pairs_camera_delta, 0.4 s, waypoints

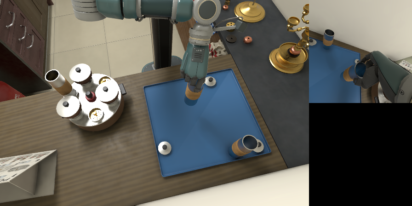R 139 -71 628, 5 42 91, -19 89 -41, 30, tips 15 15 124, 17 75 126, 6 44 64, -10 41 57, -22 41 52. Base. Camera 811, -5 -43 -90

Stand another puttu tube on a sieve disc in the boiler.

position x=-121 y=+0 z=-34 rotation rx=+0.1 ry=+1.1 rz=+2.5 grip=-15 thumb thumb_x=+4 thumb_y=+33 thumb_z=-8 index index_x=+2 index_y=-32 index_z=-10 middle middle_x=+0 middle_y=+1 middle_z=-2 ring ring_x=+0 ring_y=+1 ring_z=-1 little little_x=+0 little_y=+0 little_z=+0 | base forward=+0 left=+0 turn_left=+0.0
